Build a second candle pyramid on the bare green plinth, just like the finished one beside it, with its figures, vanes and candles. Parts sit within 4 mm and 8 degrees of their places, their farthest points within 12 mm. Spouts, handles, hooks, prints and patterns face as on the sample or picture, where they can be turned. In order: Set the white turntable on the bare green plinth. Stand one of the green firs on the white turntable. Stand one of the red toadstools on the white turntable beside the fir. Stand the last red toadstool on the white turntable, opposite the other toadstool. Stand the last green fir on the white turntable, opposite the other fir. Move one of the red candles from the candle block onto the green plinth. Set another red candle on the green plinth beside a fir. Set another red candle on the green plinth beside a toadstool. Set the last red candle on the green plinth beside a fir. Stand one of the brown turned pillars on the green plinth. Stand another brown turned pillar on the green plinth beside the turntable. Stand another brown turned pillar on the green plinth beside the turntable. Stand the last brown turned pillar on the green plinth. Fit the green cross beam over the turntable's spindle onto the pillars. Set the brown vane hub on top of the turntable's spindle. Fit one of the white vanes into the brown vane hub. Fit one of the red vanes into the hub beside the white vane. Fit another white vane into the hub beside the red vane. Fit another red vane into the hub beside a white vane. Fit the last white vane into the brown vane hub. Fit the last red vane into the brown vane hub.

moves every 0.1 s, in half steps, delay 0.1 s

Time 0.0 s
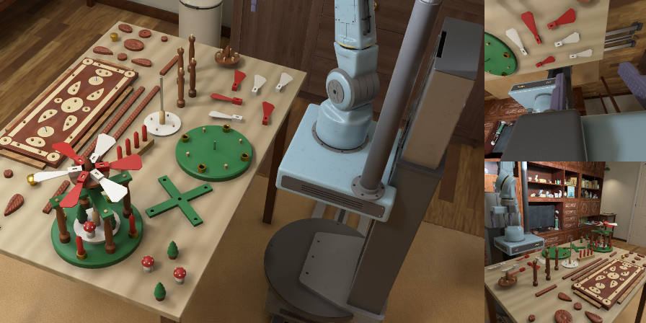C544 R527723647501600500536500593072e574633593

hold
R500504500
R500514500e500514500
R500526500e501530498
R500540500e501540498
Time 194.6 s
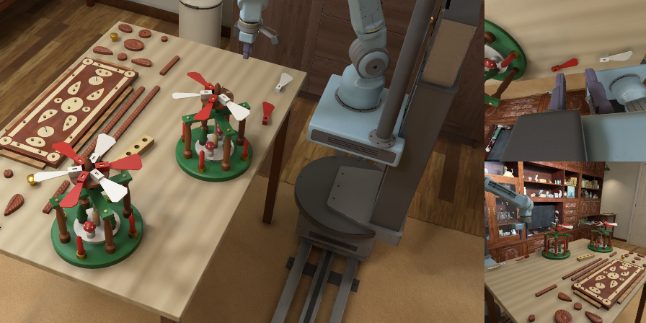C544 R522749621499600500526500597028e592669651

R532564518500428500500
R537560520500428500500
R542554524502430501500
R547548528502430501500
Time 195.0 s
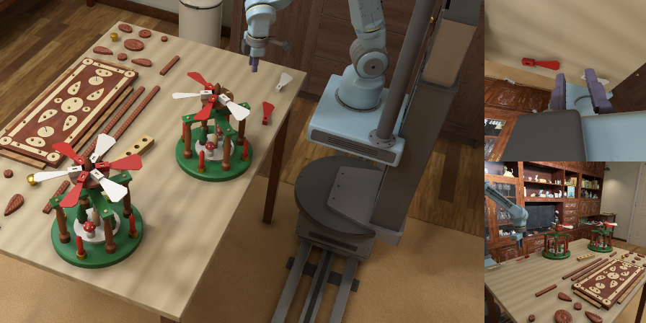C544 R529763625500600500472500596028e592669653

R553544530500430500500
R556540534500430500500
R557536536500432500500
R558534534500438500500
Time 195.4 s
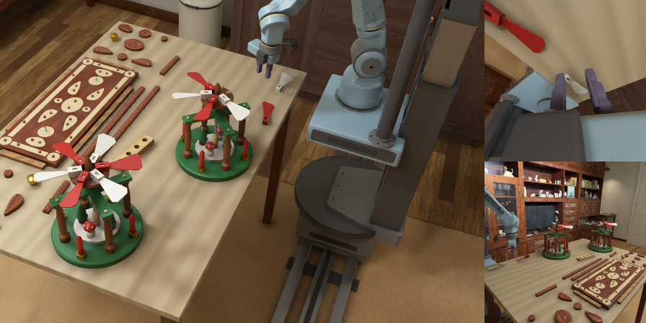C544 R541773632500600500427500568028e596668656

R556532534502454501500
R553528530502470501500
R540522524501486498500
R522514515501496498500
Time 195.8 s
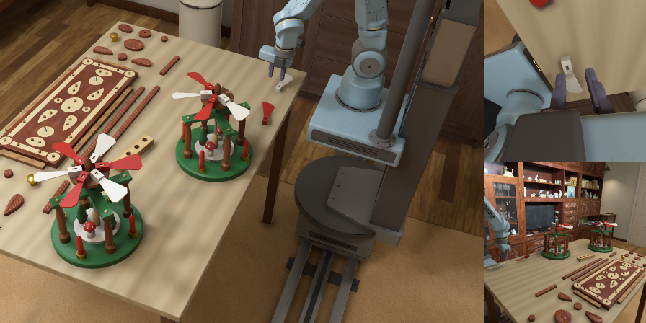C544 R553780639500600500409500542028e601666658

R511508506500498500500
R504502501
hold
hold
hold
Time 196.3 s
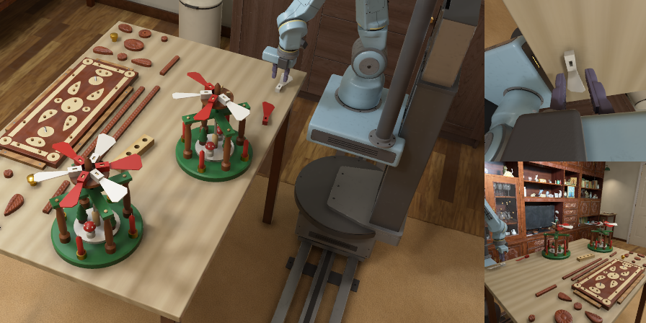C544 R555781640500600500409500541028e602666658

hold
R499500502
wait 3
R503516499
R503530499500502500500
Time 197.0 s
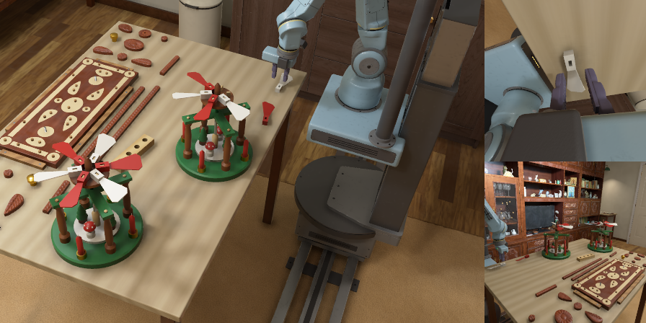C544 R555781640500600500409500541028e602666658

R502536501
R500536500
R497528501
R495520502
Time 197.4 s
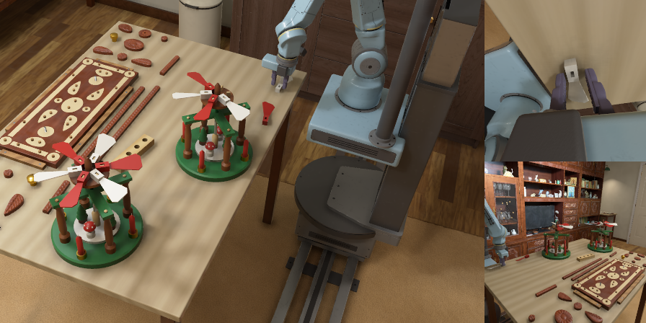C544 R555789640500600500409500542028e595668658

hold
hold
hold
R500500500500500500472
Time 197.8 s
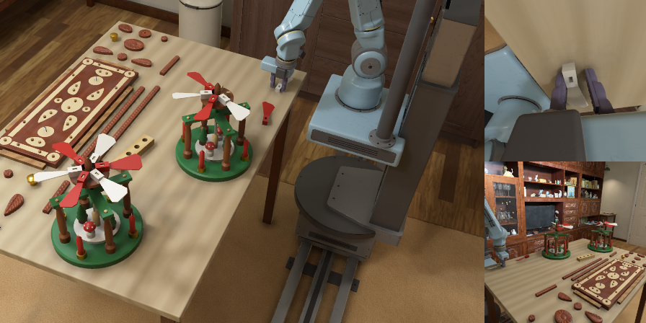C544 R555791640500600500409500542028e591669658

hold
hold
hold
hold
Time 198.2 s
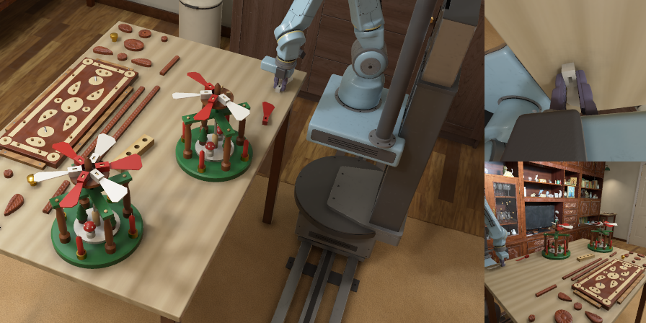C544 R555791641500600500409500542015e591669658

hold
hold
hold
R498488499
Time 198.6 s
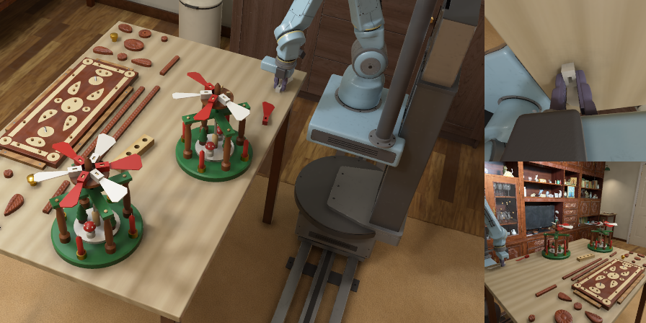C544 R555791641500600500409500542015e591669658

R496476494
R488464481
R475454463
R458446440
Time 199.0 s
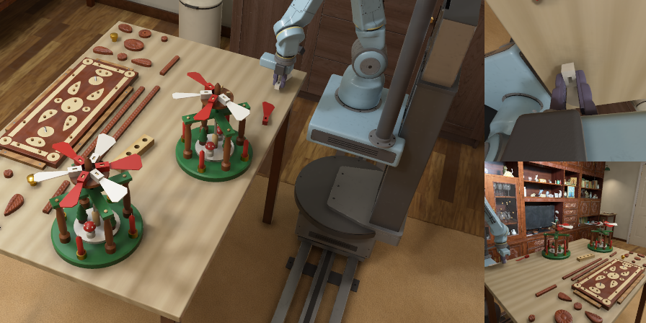C544 R552785638500600500409500542015e595668658

R449444424
R445444413497498501500
R443440413495496502500
R442434414495496502500
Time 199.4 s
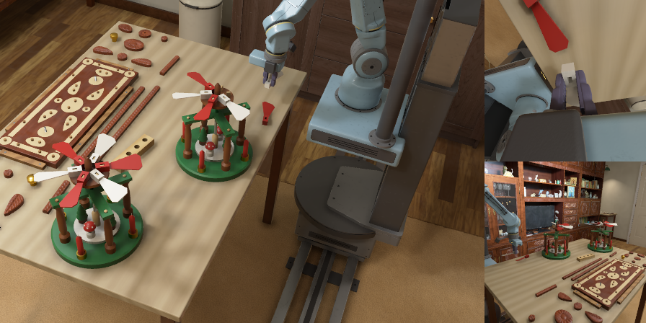C544 R541772621499600500409500541015e595668655

R445430418496494500500
R448424421495494502500
R449422424495496502500
R449424424495496502500
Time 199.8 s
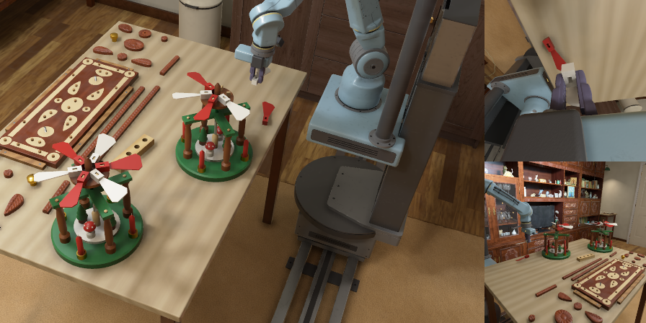C544 R529756603498600496407500538015e589670651

R448428423496496500500
R445430418
R445438418
R446450420
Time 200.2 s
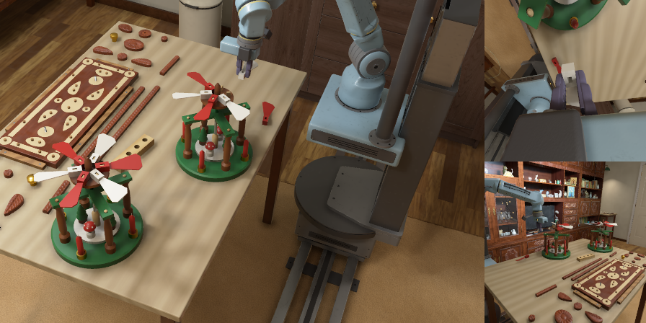C544 R518740586498600494407500536015e580675644

R446458420
R453472431
R463484446499500502500
R475496463
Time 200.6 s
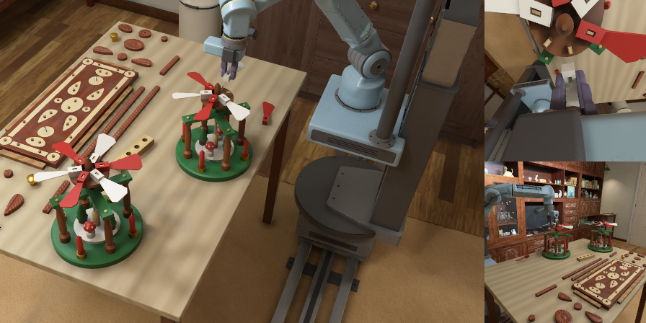C544 R507732570498600494407500536015e568686631

R486508480
R492508493
hold
hold
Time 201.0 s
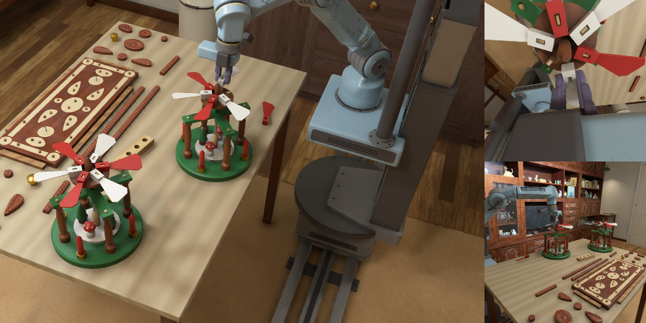C544 R505732566497600494407500536015e564691625

hold
R500504500
R501510498
R501512498
R502512501
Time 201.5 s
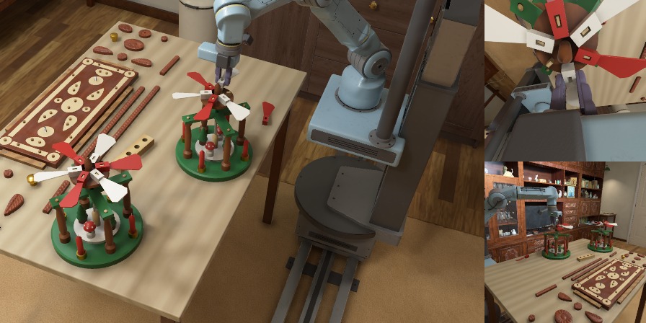C544 R505734566497600494407500536015e564691625

R501510503
R502512501
R500514500
R500514500
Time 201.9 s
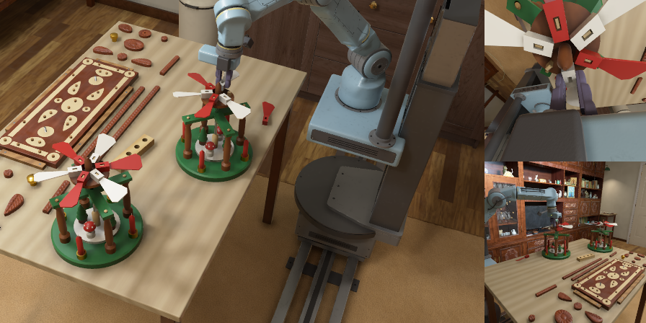C544 R505736566497600493407499536015e564691626

R500516500501500498500
R500518500
R500522500
R500520500
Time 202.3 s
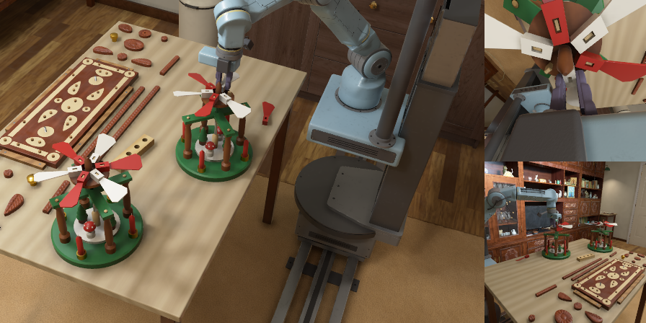C544 R505737566497600494407499536015e564691627

R498516499
hold
hold
R500506500
R500500500503500499500
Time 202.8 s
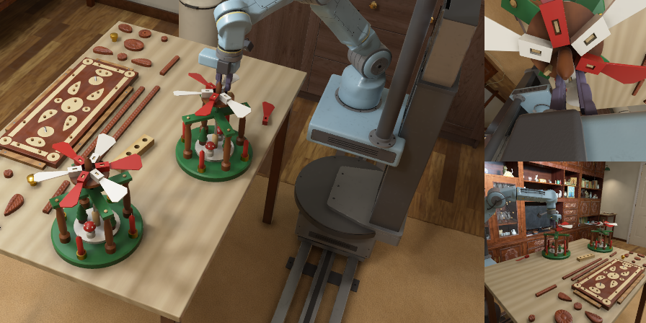C544 R505738566497600493407499536015e564690627

R498496499510500495500
R497494497515500493500
R500498496510500495500
R503500499503500499500
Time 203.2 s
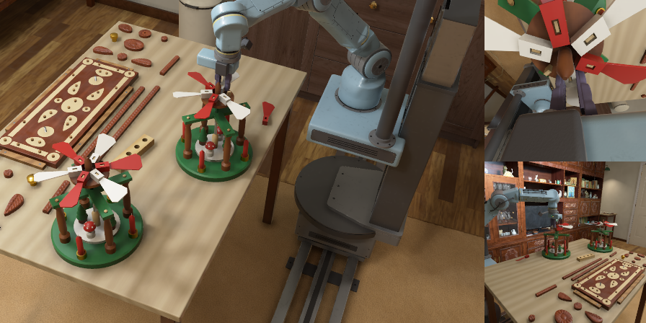C544 R505738566500600501407500536015e563693623

hold
R500500500500500500510
R500500500500500500506
hold
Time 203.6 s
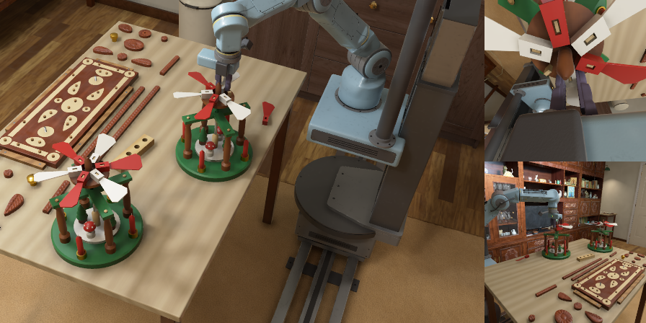C544 R505738566500600501407500536018e563694622

R500500500
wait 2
R503488499
R504476500
R509464503
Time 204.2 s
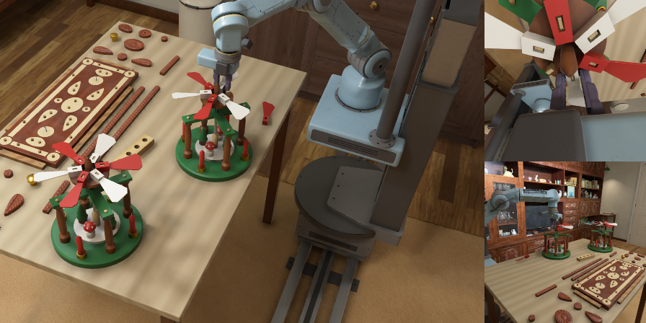C544 R505737566500600501407500536021e563694622

R515462512500500500507
R536464530
R554470550
R566486563
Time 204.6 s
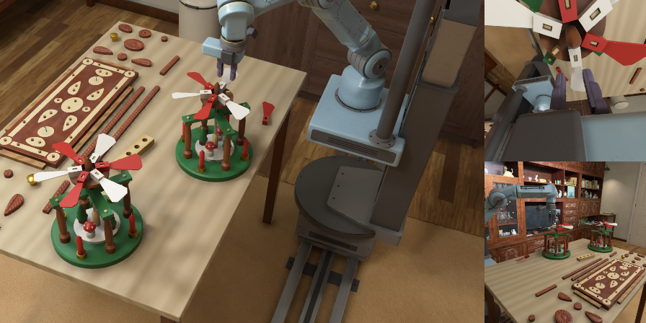C544 R510729569500600501407500536028e567689625

R570506564
R571528567500498500500
R572546565500494500500
R565570560500488500500
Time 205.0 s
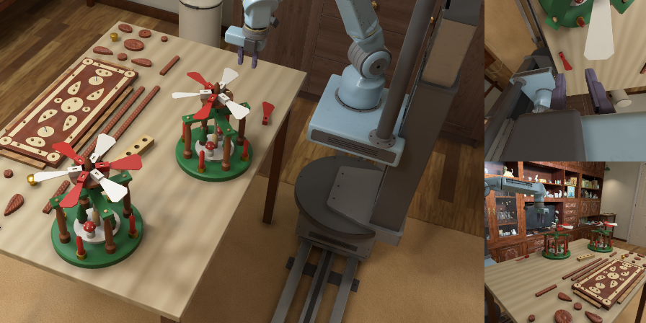C544 R525730583500600500407500536028e583675640

R556586551500484500500
R544600542503482499500
R537608533502480501500
R527612525500484500500
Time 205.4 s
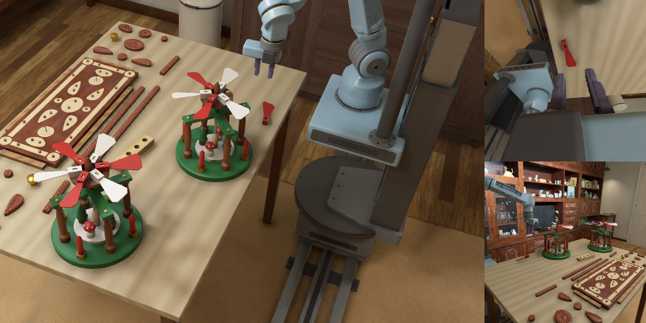C544 R537748594500600501403500525028e593670647

R519610518500490500500
R511600511
R507582505
R501558503
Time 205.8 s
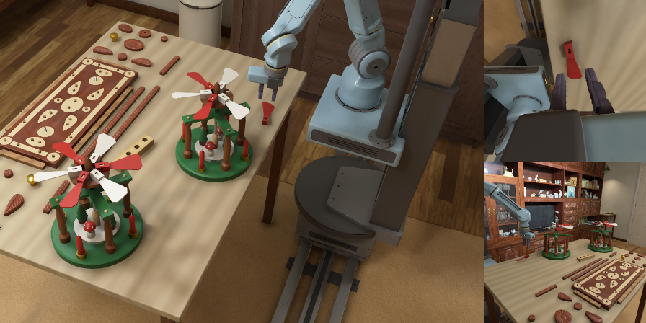C544 R542772598500600501401500517028e587672646

R500536500
R502518501
R500506500
hold
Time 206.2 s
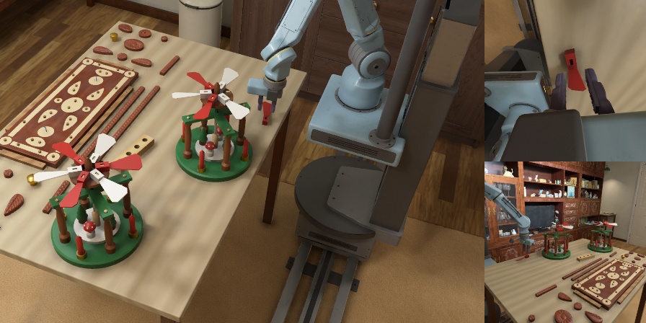C544 R542781599500600501401500517028e582675644

hold
R500502500
R498514499
R498530499
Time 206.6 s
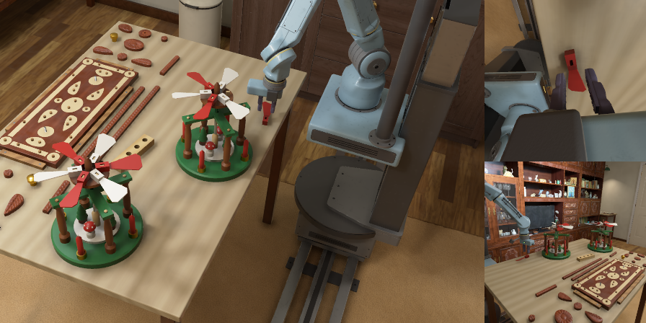C544 R542781599500600501401500517028e581675643

R498536499
R500534500
R497528501
R496520500
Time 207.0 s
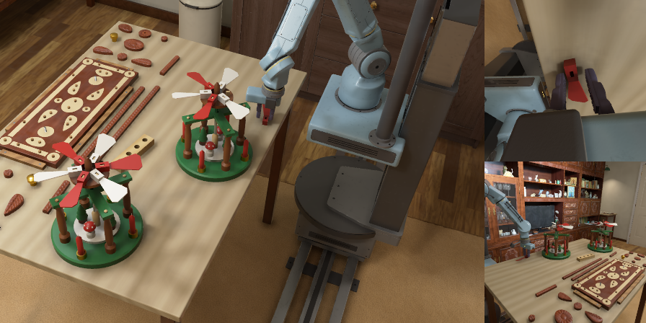C544 R542789599500600501401500517028e577677641

hold
hold
R500500500
R500500500500500500472
R500500500
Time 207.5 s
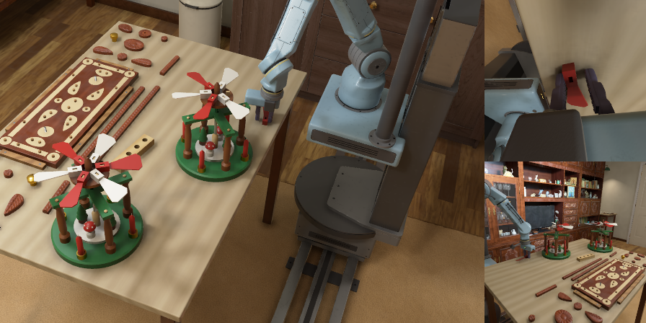C544 R541791599500600501401500517028e575679640

hold
hold
hold
hold
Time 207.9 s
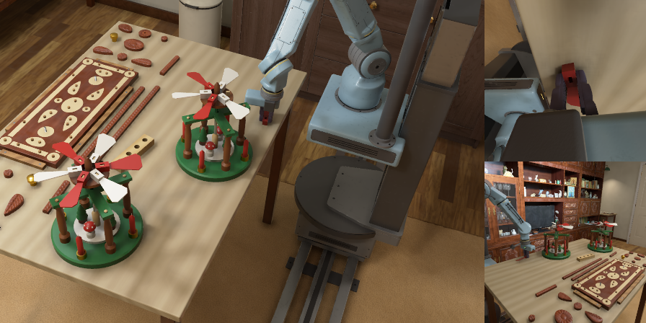C544 R541791599500600501401500517015e575679640

hold
hold
R500488500
R500472500
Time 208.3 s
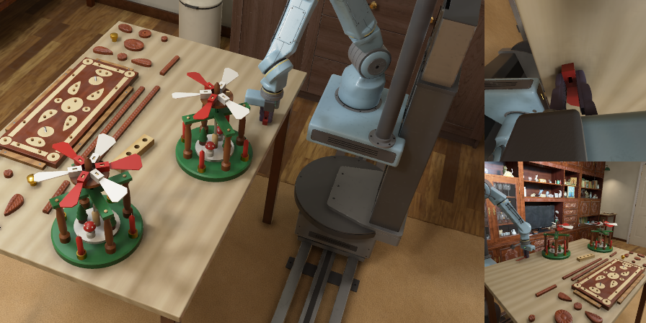C544 R541791599500600501401500517015e575679640

R499448497498504499500
R498428495498512499500
R497412486498526499500
R494404476498540499500
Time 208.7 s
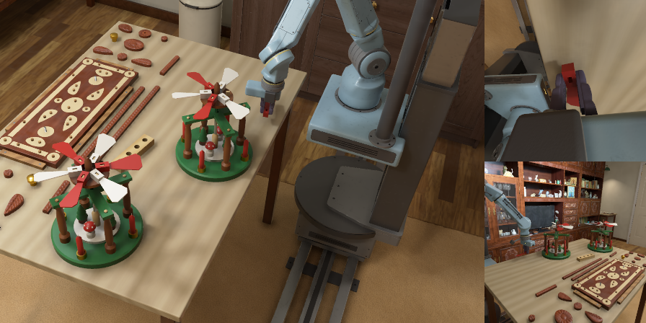C544 R541780598500600500402500521015e581675644

R485406465497548501500
R477410453497552501500
R468418448497554501500
R463420446499556502500
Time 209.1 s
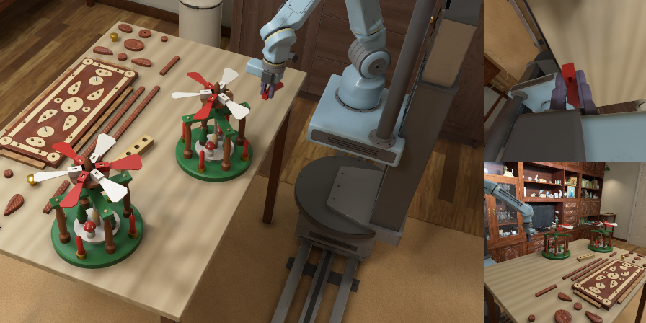C544 R538760591499600498415500553015e589671643

R459426444499554502500
R451432441497554501500
R446440439497554503500
R440446437499554504500
